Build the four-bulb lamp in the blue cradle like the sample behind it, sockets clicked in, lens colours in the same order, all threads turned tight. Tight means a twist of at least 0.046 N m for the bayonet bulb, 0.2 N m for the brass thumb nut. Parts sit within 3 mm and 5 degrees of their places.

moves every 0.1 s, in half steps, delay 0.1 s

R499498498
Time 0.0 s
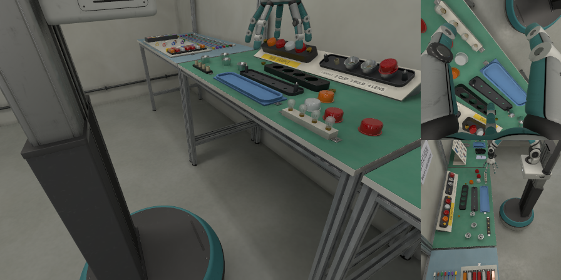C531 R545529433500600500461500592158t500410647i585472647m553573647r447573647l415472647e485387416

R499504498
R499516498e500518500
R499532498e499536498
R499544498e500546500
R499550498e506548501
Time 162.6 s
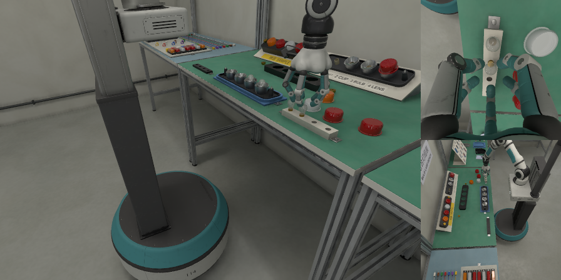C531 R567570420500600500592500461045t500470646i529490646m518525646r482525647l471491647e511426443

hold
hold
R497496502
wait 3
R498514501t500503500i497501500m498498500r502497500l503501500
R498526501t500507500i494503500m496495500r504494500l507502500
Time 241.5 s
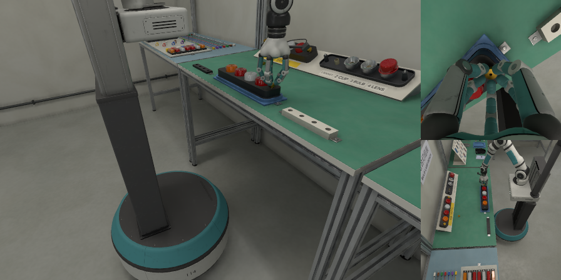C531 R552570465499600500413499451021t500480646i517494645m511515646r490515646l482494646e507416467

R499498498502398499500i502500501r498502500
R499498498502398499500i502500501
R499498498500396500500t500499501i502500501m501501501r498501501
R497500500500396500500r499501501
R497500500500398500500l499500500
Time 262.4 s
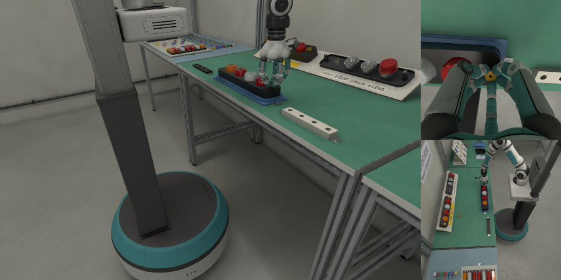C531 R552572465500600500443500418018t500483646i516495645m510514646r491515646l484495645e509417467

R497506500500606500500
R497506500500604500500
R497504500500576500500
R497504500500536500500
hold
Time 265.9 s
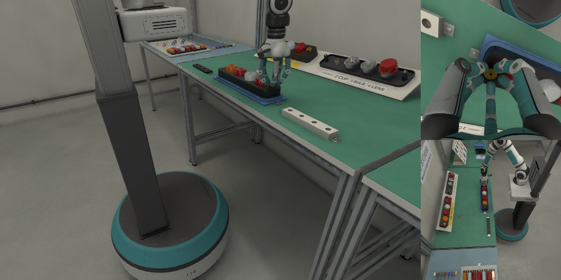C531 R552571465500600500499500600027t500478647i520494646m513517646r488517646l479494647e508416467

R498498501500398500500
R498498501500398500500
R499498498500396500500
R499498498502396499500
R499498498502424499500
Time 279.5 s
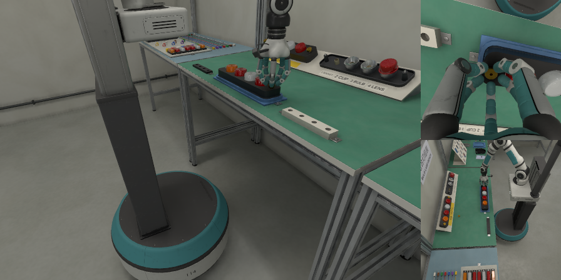C531 R552571465500600500527500596027t500479647i520493647m513517646r487518646l480493646e508417467

R498506501499518498500t500505500i495502500m497497500r502496500l504501500
R498512501500536500500t500505500
R497508500500564500500t500504500i496502500m498498501r503496500l504502500
R499506498500588500500t500503499i496502498m499500500r502498499l502501499
R500506500500598500500t500506496i491504495m495496496r504494496l507502496
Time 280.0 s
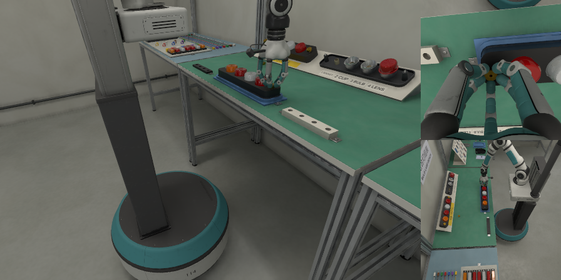C531 R552572465500600500560500580020t500482648i517494648m512513647r490515647l482495647e509417467

R500504500500600500500t500507495i491505494m493495495r503493495l508500495
R498502501500602500500t500508496i491508494m492494495r502492496l510497496
R500502500499602498500t500509496i492511494m491495495r500490496l511495496
R500504500499602498500t500506497i497513496m491497496r498490496l509494496
R500506500502602499500t500504498i499510499m493499498r498493498l507494498
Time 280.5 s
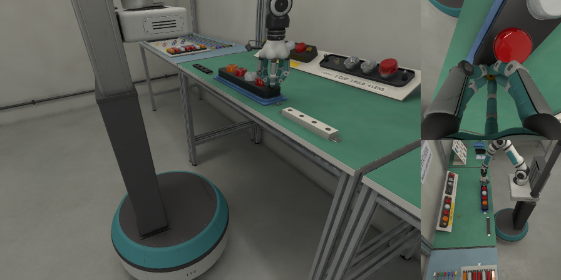C531 R552572465500600499600500498016t500484646i512491645m511511644r493514645l485496645e509417467

R499508498502602499500i497505498m497499499r501495498l504501498
R499510498500604500500t500502499i495504498m497498499l506502498
R499512498500604500500t500503499i494505497m497496497r503494497l506502497
R499512498500602500500m495495497r502493497l508501497
R497512500500602500500t500504498i492507495m494495496r502491496l510499496
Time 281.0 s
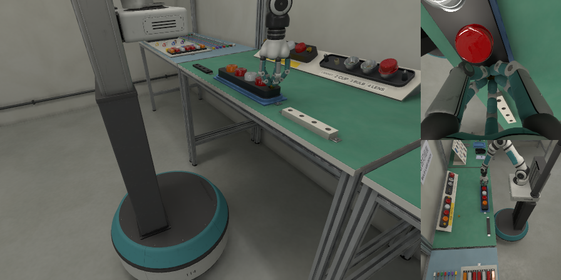C531 R552571465500600500556500417013t500487644i512492645m511510644r494514644l484499644e508417467

R499512498500602500500t500504498i491507494m492495495r502490495l511498495
R499512498500602500500t500505498i490507494m490494494r503489494l512498494
R497512500500604500500t500505498i489508493m488495494r502487494l514497494
R497510500500604500500
R496510498500602500500
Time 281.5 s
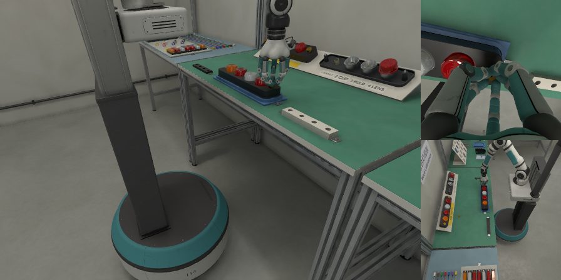C531 R552571465500600500456500410014t500489643i511492644m515505643r501518644l484504644e508417467

R496510498500602500500
R496510498501604502500
R496510501500604503500
R496510501500598503500
R494510499500562503500
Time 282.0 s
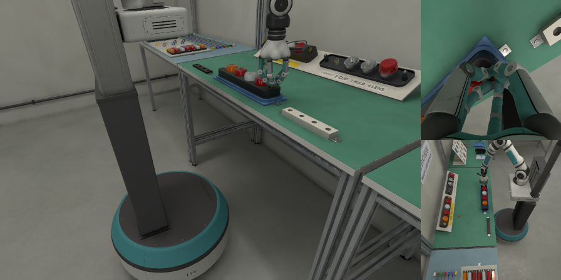C531 R553572465501600500404501474013t500490642i511492644m515502642r507517641l485512642e509417467

R494508502500524503500
hold
Rr497499500l513488495
Rm488498496r497500501l512490495
R494504499t500499500i495505496m491501497r494503503l509489497
R494500499501500502500t500493503i503502500m495507501r490508507l501488501
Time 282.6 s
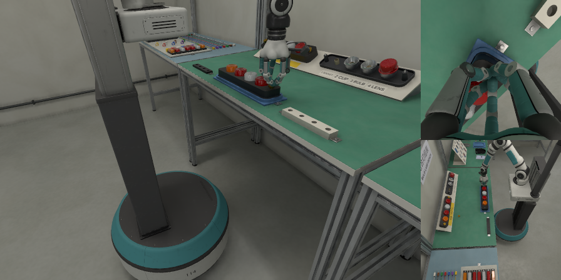C531 R553572465500600500400500492004t500490642i511493644m516504643r500504638l484510643e509417467

R496496501500486500500t500489504i509501502m499511503r488512508l495487503
R496492501500464500500t500489504i509500503m499512504r489511507l494491503
R496492501500434500500m499510503r492509505l495494502
R497498500500408500500r494507504l498496501
R499500498500398500500i501500500m499502500r498502501
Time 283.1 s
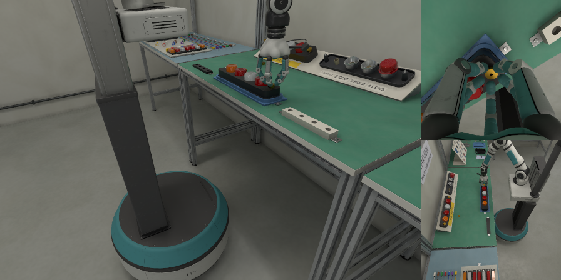C531 R552570465500600500410500455027t500478647i520493647m514517647r488517646l479495646e508416467

R499498498500396500500
R499498498500396500500r501499499
R497500500500396500500
R497500500500394500500
R499498498500394500500
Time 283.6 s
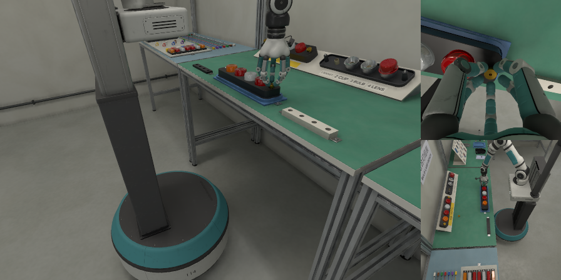C531 R552571465500600500489500401028t500478647i520493646m513518646r487518646l479493646e508416467

R499498498500396500500
R499498498500396500500
R497500500500394500500
R497500500500402500500
R500506500500440500500
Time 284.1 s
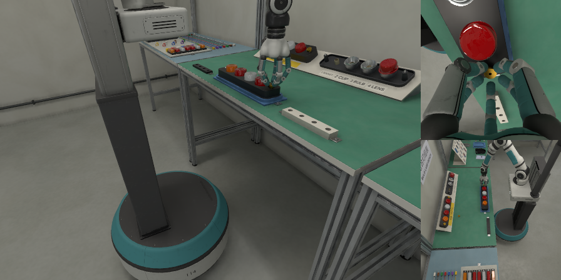C531 R552571465500600500583500444028t500478647i520493646m513518646r487518646l479493646e508416467

R500510500500480500500
R499510498
R499508498
hold
hold
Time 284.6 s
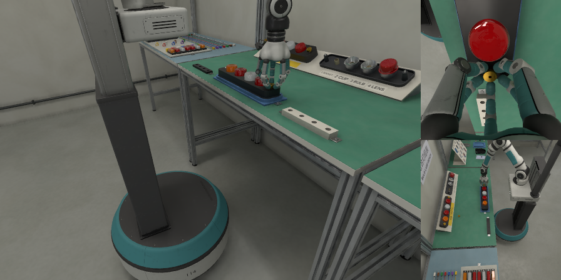C531 R552573465500600500587500451028t500478647i520493646m513518646r487518646l479493646e509418467

hold
R497498500t500504500i497501500m498498500r502498500l503501500
Rt500505500i496502500m497496500r503496500l504501500
Rt500505500i495502500l505501500
Rt500500499i496502500m497496500r503496500l501500500
Rt500504498i496501498m498497498r503496498l505501498
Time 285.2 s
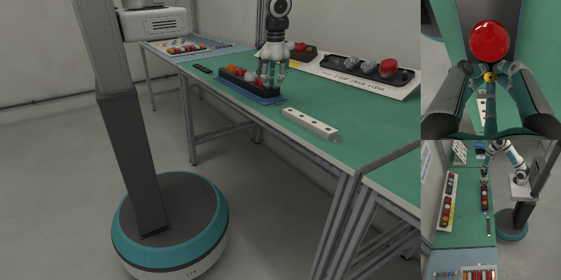C531 R552573465500600500587500451022t500480647i518494648m510515647r489515647l481494647e509418467

Rt500509496i490503494m495492495r506492494l511503494
Rt500513493i485505490m492488491r509487490l516505490
Rt500511494i487504492m493491493r507489492l513505492
Rt500508495i490502494m495493495r505491494l510504494
Rt500508496r505491495
R499496498500518500500l510503495
R497496500500548500500
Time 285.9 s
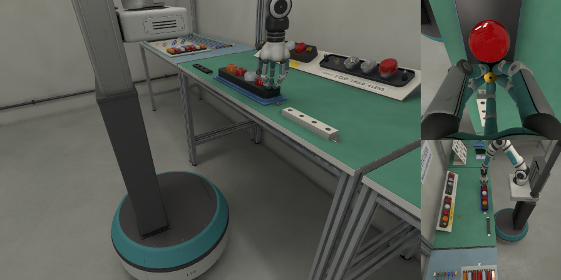C531 R552573465500600500586500450020t500482646i517495646m510514646r490515646l483495646e509418467

R497498500500570500500
R500498500500578500500t500509495i489504494m492492494r505488493l512501494
R500496500500560500500t500510495i488507493m489493493r504486492l514499493
R499496498500528500500t500511495i488510493m486493493r504484492l517496492
Ri489512492r502483492l517494492
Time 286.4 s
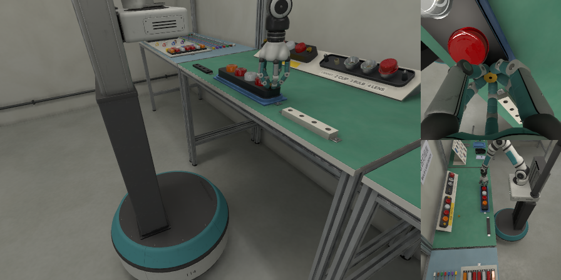C531 R552573465500600500548500412019t500482646i515490645m514511645r493516645l482499646e510418467

Rt500511494i489513492m484495492l517493492
Ri490514492m484495493r501483492l517492492
Ri490515492r501483492l518491492
R498498501500506500500
R498498501500532500500
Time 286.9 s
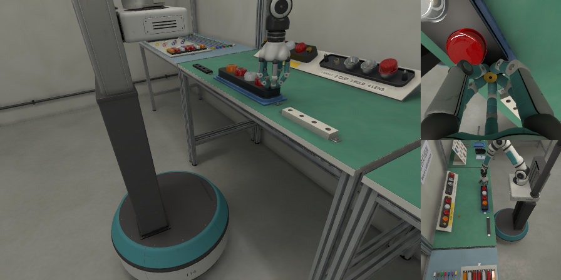C531 R552573465500600500546500411019t500482646i515491646m510514646r492515645l482498646e510418467

R497496500500558500500i490516492m488492493r500483492l518491492
R499498498499568498500m488491492r500482492l516498492
R497498500500566500500i491511493r500480491l514506492
R494498499500542500500i492503495m489494493l512513492
Ri493501496m490493493l510516492
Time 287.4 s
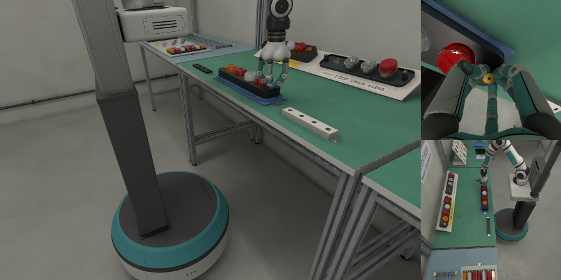C531 R553573465500600500498500400019t500483646i514501644m509513645r492517646l487485645e510418467

Ri493499497m491493494l510517492
hold
Rt500508496i495499498m493494496r504486493l510510494
Rt500503499i498500499m498498499r500494498l503504498
R493496501501498502500t500499500i500501500m500500499r499500500l500499500
R494488499501484502500i500501500m500501500r498500500l499500500
R494482499500464500500t500499499i500500499m499501499l499500500
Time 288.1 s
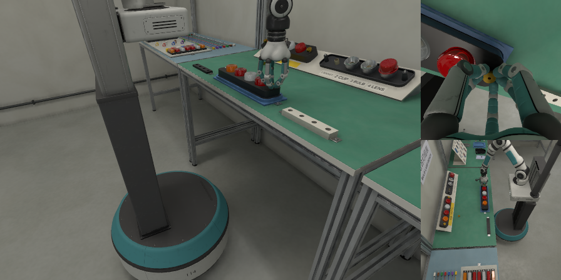C531 R553573465500600500495500400021t500482646i515500645m511513646r493519647l485486646e509418467

R494486499500442500500i501500499m500501500r499500500l499500500
R497494500500424500500t500498500i503497500m501502500r498501500l497502500
R499498498500418500500t500498501i504496502m502502501r497500500l496505501
R499500498500416500500t500498501i504495502m502502501r497499500l496506501
R499500498500416500500i503496502
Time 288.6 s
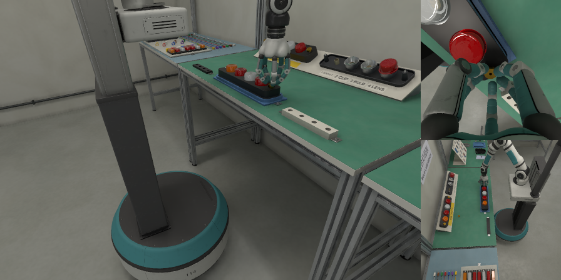C531 R552570465500600500557500418025t500480646i518497645m511516646r489518646l482489646e508416467

R499500498500422500500l498502500
R497504500500452500500t500499500m501501500r499500500l499501500
R497510500500484500500
R500510500
R500506500
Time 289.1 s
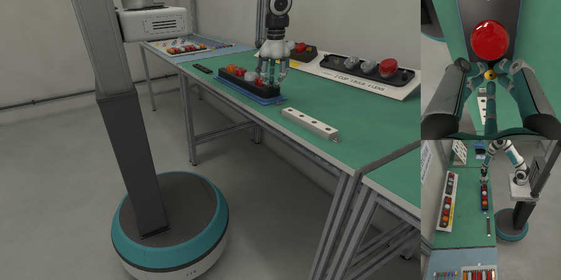C531 R552572465500600500588500452027t500478647i520494646m512517646r488518646l480493647e509417467

hold
R497500500
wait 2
Rt500502500i499500500m500499500r501499500l501501500
Rt500505500i495501500m498496500r503496500l504502500
Rl505502500
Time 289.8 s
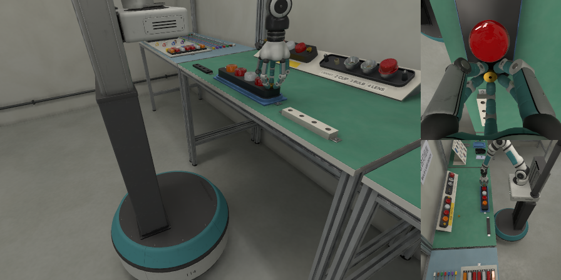C531 R552573465500600500587500451026t500479647i520494647m513517646r488517647l480493647e509418467

Ri495501500m497496500r503496500l505502500
Rt500502499i497501498m498498499r502497498l504501498
Rt500507496i491503494m495494495r505492494l509503494
Rt500511494i485505491m492489492r509487491l515505491
Rt500512494i484505491m491488492r509486491l516506491
R499498498500506500500t500511494
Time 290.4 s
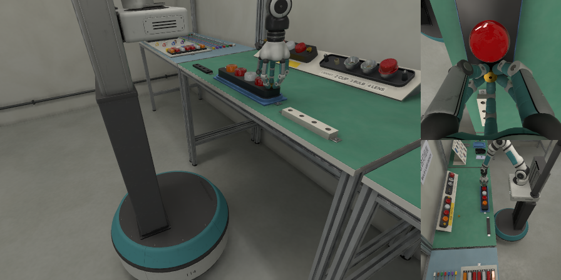C531 R552573465500600500587500451020t500482646i517495646m510514646r490515646l483494646e509418467

R499498498500534500500
R499498498500564500500l515505491
R499498498500580500500t500507496i490503494m493493495r504490494l511502494
R499498498500578500500t500508496i489506494m490494495r502487494l513499494
R499498498500548500500t500509495i489509493m488494494r502484493l515497493
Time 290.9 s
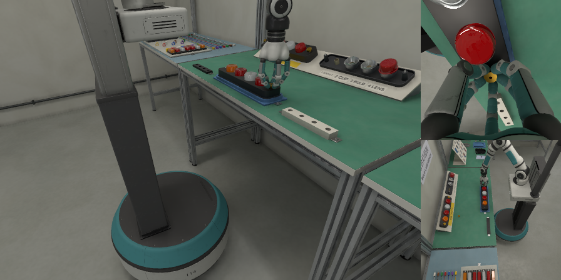C531 R552573465499600500560500420019t500483646i515492646m513511646r493517646l482498646e510418467

Rt500511494i489512492m485495493r502483492l518494492
Ri490514493m484496493r502482492l518492492
Rm483496493r501482492l518491492
R498496501500504497500i490515492m483497493l519490491
R498496501500516497500
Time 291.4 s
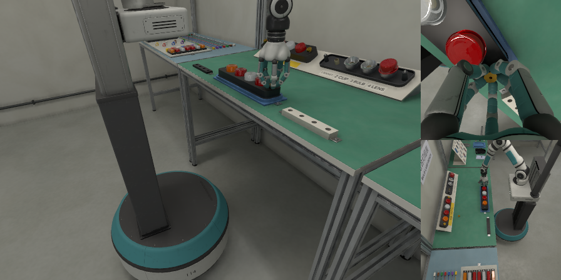C531 R552573465499600500543500410019t500483646i514491646m514510645r493516646l482499646e510418467

R499498498500526500500i490516492m482498493r501482492
R499498498500520500500
Rt501510495i492515493m482497492r501480490l513506492
Ri491505494m488493493l509513494
Ri492500496m491492494r502480490l506517495
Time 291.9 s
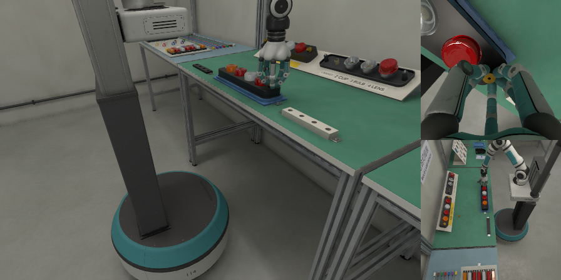C531 R553573465500600500531500405019t500483646i514501644m507514645r490517647l490484644e509418467

Rt500508496i494498498m494493496r505487493l507510496
R493498498t500502498i498500499m498498498r501494498l503504498
R493496498501498502500t500499500i500501500m500501500r499500500l501499499
R493490498501484502500i500501499r499500500
R493484498498466501500t500500499i501500499l500500499
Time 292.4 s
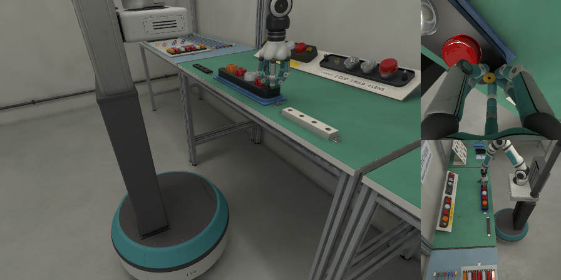C531 R553572465500600500533500406022t500481646i516503645m508516646r490518647l487483645e509418467

R496488498498442501500t500499499m500501499r499501499
R500494500500424500500t500498500i504496501m502501500l498502500
R500498500500418500500t500498501i504494502m504501501r498501500l496505501
R497500500500424500500t500498501i504493502m504501501
R497506500500454500500m503501501l495507501
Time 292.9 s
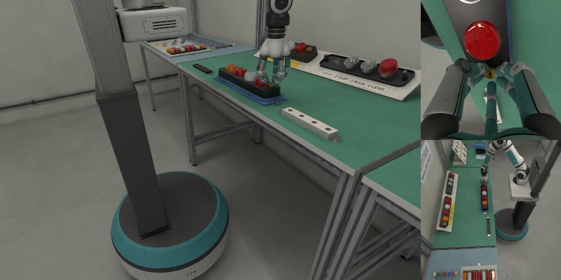C531 R552570465500600500582500443025t500480646i519498645m510516646r488518646l484487645e508416467

R499510498500484500500i502497501m502501501r499500500l496505501
R499510498i501498501
R499506498l499502501
hold
R497500500
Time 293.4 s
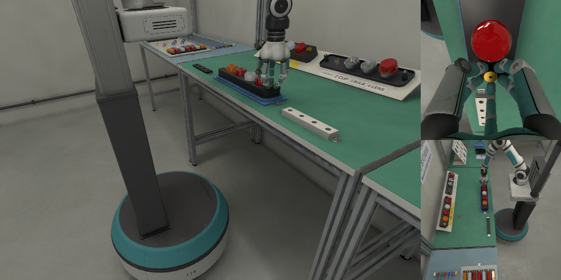C531 R552573465500600500589500455027t500479647i521494647m512517647r487518646l480493647e509418467

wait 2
Rt500502500i498500500m499498500r500499500l502501500
Rt500505500i495501500m497496500r502496500l505502500
Rm497496500l505502500
Rt500502500i495501500m497496500r503496500l501500500
Rt500502499i498501499m499497499r501499499l503501498
Rt500505497i493502496m496494496r503495497l508503496
Rt500509495i489504493m493490493r506492494l513504493
Rt500508496l512504494
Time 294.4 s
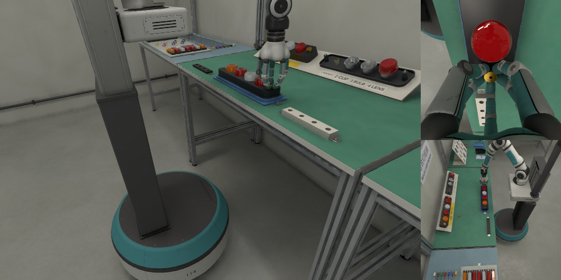C531 R552573465500600500589500455021t500482647i517494647m510515647r489515646l482494647e509418467

R499498498500506500500i491503495
R499498498500530500500
R499498498502556499500
R500498500502570499500
R500498500500572500500i491506495m491493495r502491496l511500495
